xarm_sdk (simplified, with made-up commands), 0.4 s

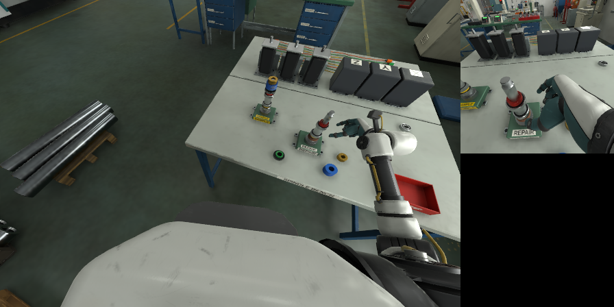R 540 -411 166, 36 53 -77, 82 -57 0, 44, tips 15 7 125, 15 87 126, 6 44 75, -10 40 66, -21 39 60. Base. Camera 57 2 698, 50 6 -86, 11 -99 0
arm.set_servo_cartesian([540.3, -410.8, 166.1, -179.7, -40.0, 55.2])
arm.set_gripper_position(385)
arm.move_thumb(15.2, 6.6, 124.5)
arm.move_index(15.1, 86.8, 125.5)
arm.move_middle(6.2, 43.6, 74.6)
arm.move_ring(-9.8, 40.2, 66.2)
arm.move_little(-21.4, 38.9, 59.9)
base.move(0.0, 0.0, 0.0)

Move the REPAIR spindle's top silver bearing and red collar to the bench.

arm.set_servo_cartesian([570.8, -367.8, 160.4, -179.9, -39.8, 55.0])
arm.set_gripper_position(382)
arm.move_thumb(15.1, 6.6, 124.5)
arm.move_index(15.2, 87.0, 125.5)
arm.move_middle(6.3, 43.6, 74.7)
arm.move_ring(-9.7, 40.9, 65.8)
arm.move_little(-21.2, 38.9, 60.2)
base.move(-0.2, 0.1, 0.0)
